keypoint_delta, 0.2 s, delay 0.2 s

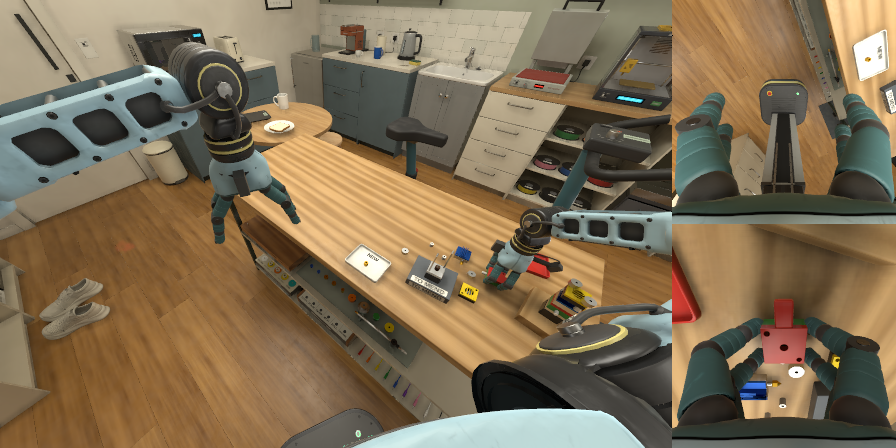R 459 578 355, 0 100 0, -55 -1 -83, 37, tips 18 -26 131, 19 27 131, -19 27 131, -19 -26 131. L -144 293 297, 0 100 0, 94 0 35, 112, tips 19 66 131, 19 -66 131, -19 -66 131, -19 66 131. Base. Camera 605, 0 71 70, 100 0 0

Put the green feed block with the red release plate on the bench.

R500512500493500488510500512t500508498i500485496m500486496r500515496 L500500500 B500500500
